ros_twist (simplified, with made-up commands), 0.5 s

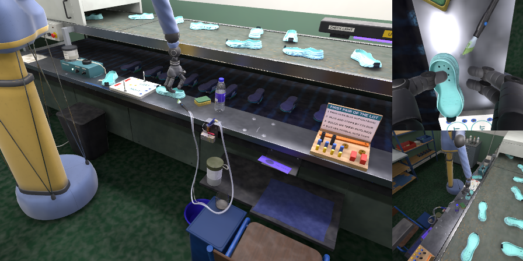R 198 -907 814, 0 1 -100, -79 62 1, 39, tips 0 -32 159, 15 29 160, -15 29 160. Base. Camera -1419 -1101 1562, 83 3 -55, 4 -100 1

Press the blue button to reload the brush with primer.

twist: {linear: {x: -0.181, y: -0.092, z: 0.009}, angular: {x: 0.00, y: 0.00, z: -0.57}}
gripper: {position: 0.033}
thumb: {thumb_x: 0.000, thumb_y: 0.003, thumb_z: -0.001}
index: {index_x: 0.000, index_y: -0.005, index_z: -0.001}
middle: {middle_x: 0.000, middle_y: -0.005, middle_z: -0.002}
cmd_vel: {linear: {x: 0.000, y: 0.000}, angular: {z: 0.000}}
